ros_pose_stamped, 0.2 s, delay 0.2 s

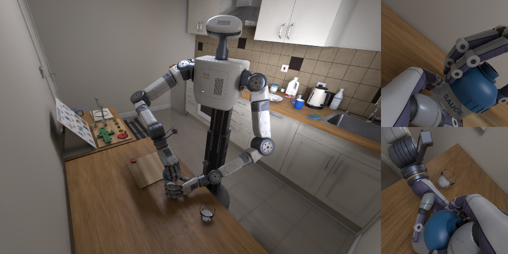R 513 -15 979, 2 1 -100, 30 95 2, 72, tips 16 7 125, 22 92 125, 4 96 125, -13 91 122, -28 89 109. L 521 -9 916, 8 -97 -25, -100 -8 0, 60, tips 18 -13 128, 26 -88 129, 2 -88 132, -12 -104 121, -28 -102 103. Camera 1038 363 1620, -76 -41 -50, -50 86 5
right_pose: {position: {x: 0.5132, y: -0.0152, z: 0.9786}, orientation: {x: 0.151, y: 0.989, z: 0.007, w: 0.007}}
right_gripper: {position: 0.0721}
right_thumb: {thumb_x: 0.0160, thumb_y: 0.0068, thumb_z: 0.1247}
right_index: {index_x: 0.0220, index_y: 0.0923, index_z: 0.1253}
right_middle: {middle_x: 0.0041, middle_y: 0.0956, middle_z: 0.1251}
right_ring: {ring_x: -0.0128, ring_y: 0.0914, ring_z: 0.1216}
right_little: {little_x: -0.0277, little_y: 0.0893, little_z: 0.1089}
left_pose: {position: {x: 0.5210, y: -0.0092, z: 0.9164}, orientation: {x: 0.581, y: -0.534, z: 0.452, w: 0.417}}
left_gripper: {position: 0.0604}
left_thumb: {thumb_x: 0.0177, thumb_y: -0.0126, thumb_z: 0.1279}
left_index: {index_x: 0.0258, index_y: -0.0883, index_z: 0.1286}
left_middle: {middle_x: 0.0015, middle_y: -0.0876, middle_z: 0.1319}
left_ring: {ring_x: -0.0124, ring_y: -0.1039, ring_z: 0.1215}
left_little: {little_x: -0.0277, little_y: -0.1020, little_z: 0.1034}

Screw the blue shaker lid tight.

right_pose: {position: {x: 0.5148, y: -0.0087, z: 0.9776}, orientation: {x: 0.511, y: 0.859, z: 0.020, w: 0.002}}
right_gripper: {position: 0.0575}
right_thumb: {thumb_x: 0.0193, thumb_y: 0.0577, thumb_z: 0.1101}
right_index: {index_x: 0.0204, index_y: 0.0615, index_z: 0.1224}
right_middle: {middle_x: 0.0046, middle_y: 0.0786, middle_z: 0.1241}
right_ring: {ring_x: -0.0119, ring_y: 0.0839, ring_z: 0.1216}
right_little: {little_x: -0.0276, little_y: 0.0901, little_z: 0.1093}
left_pose: {position: {x: 0.5211, y: -0.0087, z: 0.9165}, orientation: {x: 0.581, y: -0.534, z: 0.453, w: 0.416}}
left_gripper: {position: 0.0455}
left_thumb: {thumb_x: 0.0205, thumb_y: -0.0512, thumb_z: 0.1212}
left_index: {index_x: 0.0242, index_y: -0.0659, index_z: 0.1287}
left_middle: {middle_x: 0.0010, middle_y: -0.0737, middle_z: 0.1307}
left_ring: {ring_x: -0.0123, ring_y: -0.1034, ring_z: 0.1214}
left_little: {little_x: -0.0277, little_y: -0.1022, little_z: 0.1033}
